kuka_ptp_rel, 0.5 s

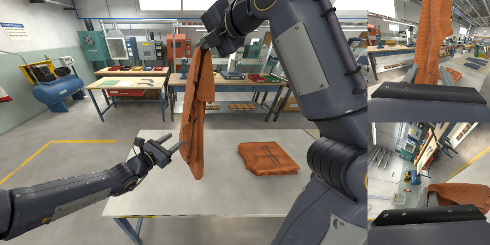R joints -9 23 62 41 -55 73 -112, 524 -54 1583, 81 45 -38, -4 -60 -80, 3. L joints -20 1 -4 135 142 39 -170, 444 37 1255, 76 -65 0, -65 -76 0, 56. Torso joints 580. Base. Head 0 35. Camera 60 0 1611, 82 0 -58, 0 -100 0

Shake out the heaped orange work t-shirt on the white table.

R: PTP_REL {A1 0.00, A2 0.16, A3 0.19, A4 -0.45, A5 0.32, A6 0.32, A7 -0.53}
R: GRIP(0.0)
L: PTP_REL {A1 -22.33, A2 0.11, A3 -22.55, A4 -0.01, A5 -0.33, A6 0.27, A7 0.63}
